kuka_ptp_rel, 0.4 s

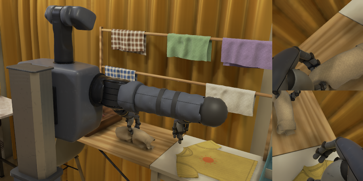R joints 78 93 -97 120 88 -37 -11, 420 -357 112, 0 0 -100, 81 58 0, 40, tips 15 19 124, 24 74 125, 6 74 125, -10 40 66, -21 39 60. L joints 71 6 -99 106 27 -88 95, 453 -99 74, 9 -1 -100, -98 17 -9, 22, tips 15 -31 123, 23 -68 125, 6 -68 125, -10 -43 55, -22 -42 51. Torso joints 703. Base. Camera -715 -689 680, 86 43 -28, 46 -89 4

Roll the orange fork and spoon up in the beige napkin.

R: GRIP(40.5)
L: PTP_REL {A1 -1.68, A2 -0.18, A3 -1.27, A4 1.38, A5 1.18, A6 -0.96, A7 1.61}
L: GRIP(7.1)
